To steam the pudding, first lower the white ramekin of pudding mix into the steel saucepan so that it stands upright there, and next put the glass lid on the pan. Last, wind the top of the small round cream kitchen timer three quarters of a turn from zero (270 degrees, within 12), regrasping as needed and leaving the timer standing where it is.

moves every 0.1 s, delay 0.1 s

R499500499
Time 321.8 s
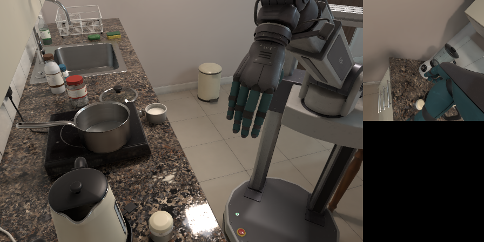C536 R538574354500600500456500410093t515490622i521603619m504605623r487605619l472601598e561537395

hold
Ri501500500r500493502l500498501
Ri502500500m501500500r500464501l501481507
Rm502500500r501442485l504457503
Rm502500500r503438464l509439482
Ri501500500r504460461l509450468
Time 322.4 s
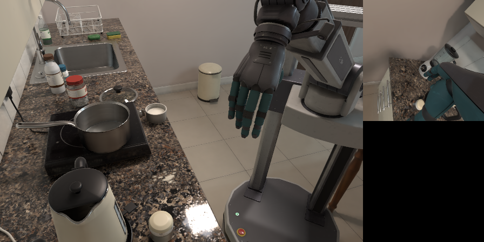C536 R538573354500600500456500410093t515490622i523603619m505605623r487572621l473583605e561537395

Rr503483471l507473470
Rr501495487l503492483
Rl502499495
R497503505r500499497l501499498
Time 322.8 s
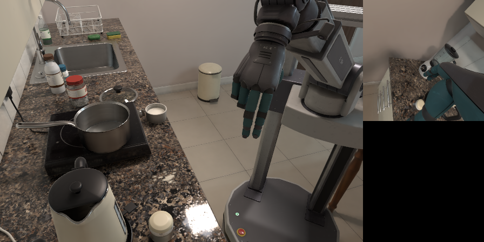C536 R538573354500600500456500410093t515490622i524603619m506605623r491532581l481533574e561537395

R492507514501500501500l501500498
R486512525501499502500
R481515534501499503500
R478518541502499504500
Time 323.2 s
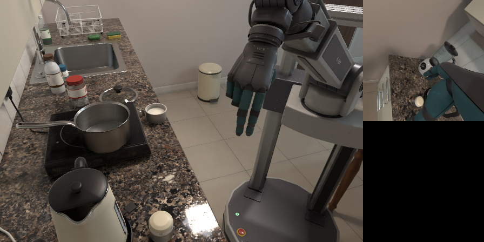C536 R535576359498600501456500410093t515490622i524603619m506605623r491531578l481532571e559540400

R477520544502499505500
R477521545502499506500
R477520544503498506500
R476519544504498506500
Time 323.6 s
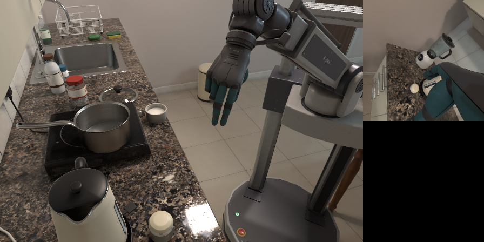C536 R525584378492600502458499409093t515490622i524603619m506605623r491531578l481532571e555547415

R475519544504499507500
R474519544503499507500
R473519543503498507500
R473519543504498507500
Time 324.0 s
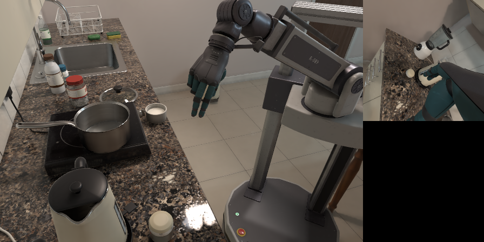C536 R514592397482598506461498408093t515490622i524603619m506605623r491531578l481532571e550555430

R474518543504498508500
R475518543504498508500
R476519544504498508500
R476520544503499508500
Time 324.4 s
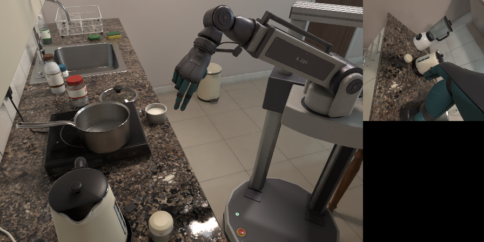C536 R502600416472595509464498407093t515490622i524603619m506605623r491531578l481532571e544562444

R477521544503499507500
R478521544504498507500
R478521545504498507500
R480521545504498507500
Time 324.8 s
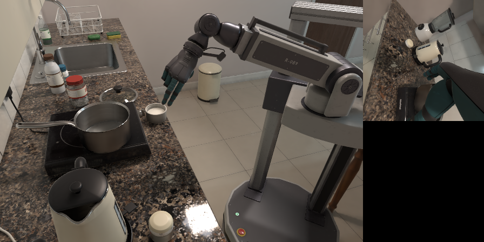C536 R491609435461591512467498406093t515490622i524603619m506605623r491531578l481532571e540570458

R481522545503499507500
R481523545503499507500
R481523544503499507500
R480524543503499506500
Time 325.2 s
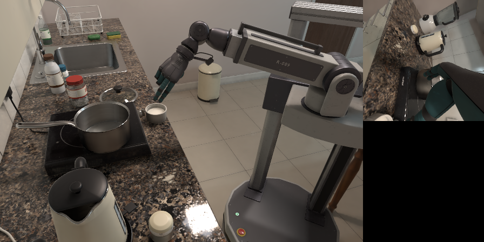C536 R482618454452587514470498405093t515490622i524603619m506605623r491531578l481532571e535579473

R480526542503499505500
R482531537503499504500
R486535528502499503500
R491533517502500502500
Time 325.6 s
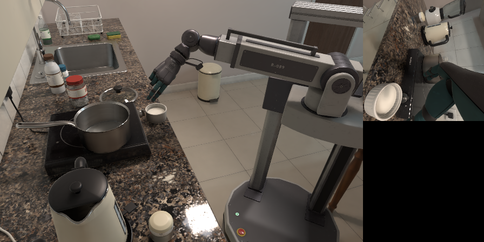C536 R473630472445582515472499404093t515490622i524603619m506605623r491531578l481532571e529590487

R496526507
R500516501
R501506499
R500501499500500500500
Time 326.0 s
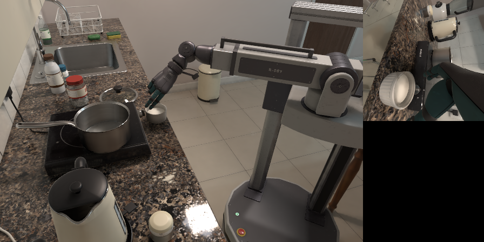C536 R470641477444581516473500404093t515490622i524603619m506605623r491531578l481532571e527599491

hold
hold
R501505498
R503514497
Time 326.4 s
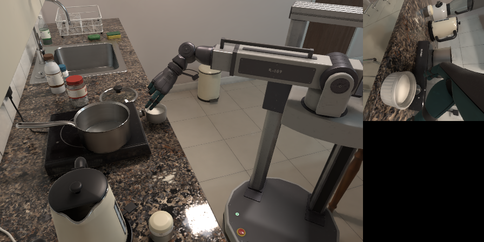C536 R470642477444581516473500404093t515490622i524603619m506605623r491531578l481532571e527599491

R503521496
R503524497
R502522498
R501516498
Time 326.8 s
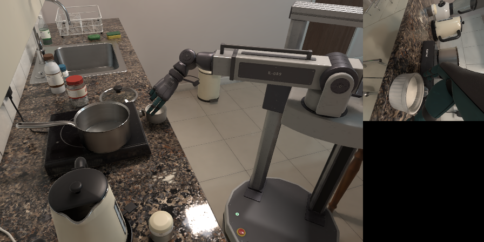C536 R471650476444581516473500404093t515490622i524603619m506605623r491531578l481532571e528606490

R500508498
R500503499
hold
hold
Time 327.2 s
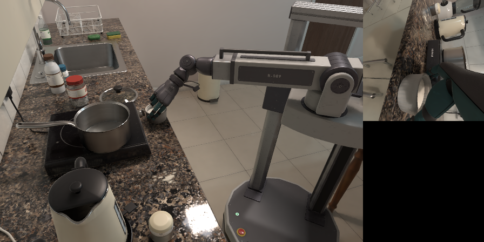C536 R471654476444581516473500404093t515490622i524603619m506605623r491531578l481532571e529610490

hold
hold
hold
R500499498
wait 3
Rt500504500i500497501m500496500
Rt500507500i500494502m500493500
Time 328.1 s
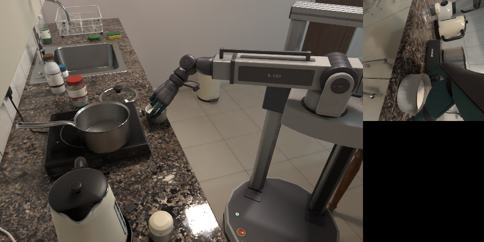C536 R471654476444581516473500404093t515490622i524603619m506605623r491531578l481532571e529609490

Rt500510500i500491503m500490500
Rt500510500i500502499m500489500
Rt500509501i500499500m500497500r500500498l501500499
Rt501526501i499490502m500491501r500499496l501499496
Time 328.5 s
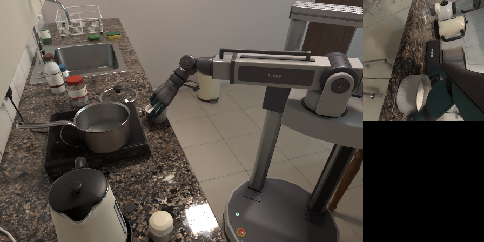C536 R472654476444581516473500404085t515498622i524601620m506596623r491531578l481532570e529609490

Rt502542496i499479504m500481500r500499496l502499496
Rt502543495i499480503m500478499r500499496l502499496
R500494498t503544493i498477503m500475498r500499496l502500496
R499485498r500499496l501500496
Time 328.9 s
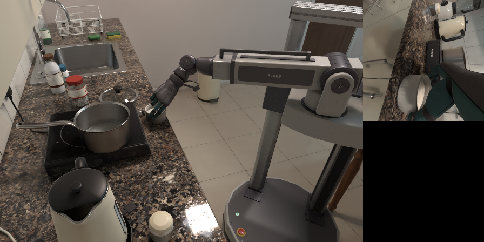C536 R472654476444581516473500404081t515500623i524598621m506596623r491530574l483531566e529609490

R499473498t503545492r500499496l501499496
R499462497500502500500t502546492r500499496l501500496
R498454495500503500500r500499496l501500496
R497449494500503501500r500499496
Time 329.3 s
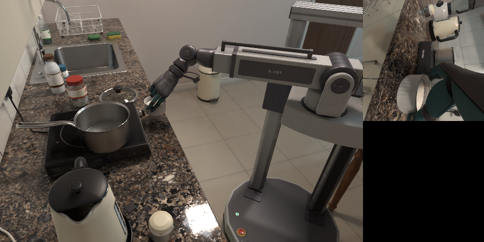C536 R471641475444581517471500404081t516500623i524597621m506595623r492529570l483531560e528601489

R496446493500504500500r500500496l500500497
R495445493500505500500r500500496
R491447489500506500500
R486449484500506501500r500500497
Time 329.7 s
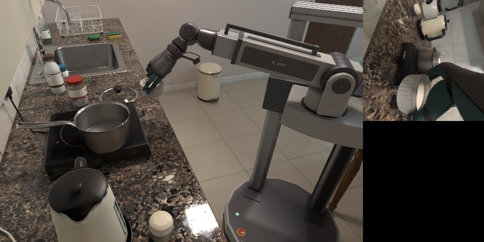C536 R469619473445581520465500406081t516500623i524597621m506595623r492529566l483531557e528583486

R478459477500506501500
R471472469500506500500
R465485463500506500500
R463495460500506501500
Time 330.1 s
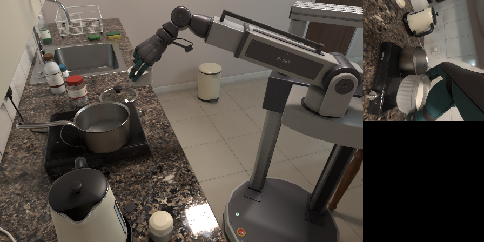C536 R459604463448581526456500410081t516500623i524597621m506595623r492528565l483531556e520569476

R464500458500506501500
R465502456500506500500
R467502455500505500500
R469503456500504501500
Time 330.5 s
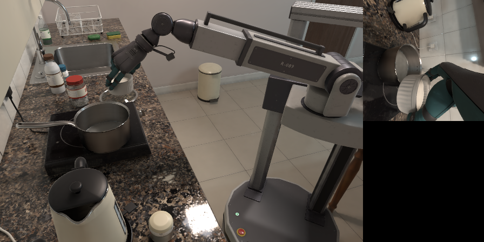C536 R444604445450581530448500415081t516500623i524597621m506595623r492528565l483531556e507567459

R472505460500504501500
R476509465
R482511474500502500500
R488511482
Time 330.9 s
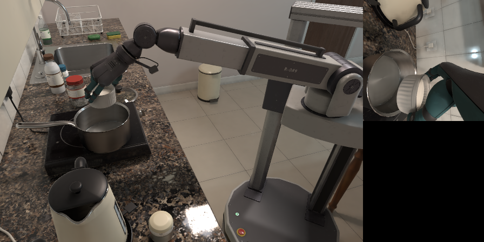C536 R433607429452581533444500417081t516500623i524597621m506595623r492528565l483531556e495569444

R494507490
R498503495
hold
hold
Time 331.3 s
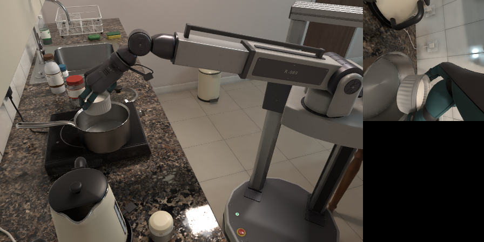C536 R431609426452581533443500418081t516500623i524597621m506595623r492528565l483531556e492571439

hold
hold
R501501499
R501508498t500546492
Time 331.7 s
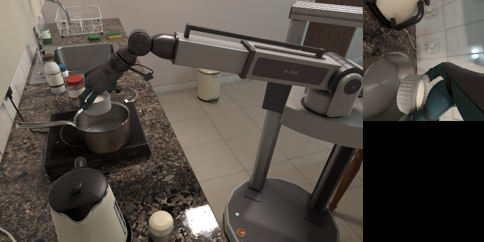C536 R431609426452581533443500418081t516500623i524597621m506595623r492528565l483531556e492572439

R501517498
R501528497
R502535497
R501536498
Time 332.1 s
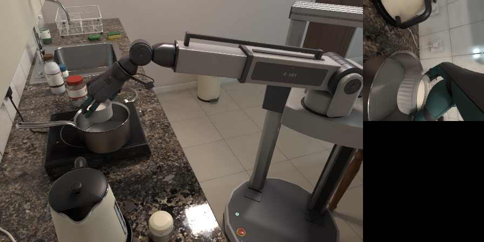C536 R431619425452581533443500417081t514500623i524597621m506595623r492528565l483531556e492578439

R501533498
R501527499
R501519499
R501514499t503545492
